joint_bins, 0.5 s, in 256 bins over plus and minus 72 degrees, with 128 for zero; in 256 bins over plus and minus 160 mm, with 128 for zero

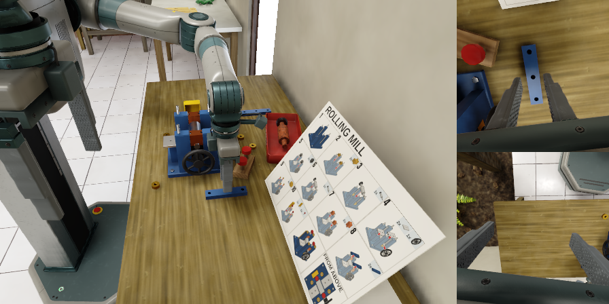R joints 11 110 7 124 -63 93 -146, 368 -477 1139, 0 0 -100, 0 100 0, 128. L joints 83 -10 -95 70 84 -84 -90, 576 -192 850, 0 0 -100, 17 -98 0, 37. Torso joints 693. Base. Camera 593 -789 1424, -1 79 -62, 100 2 0

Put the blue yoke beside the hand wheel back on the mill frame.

128 128 128 128 128 128 128 255 124 127 124 125 126 133 127 73 128 128 128 128
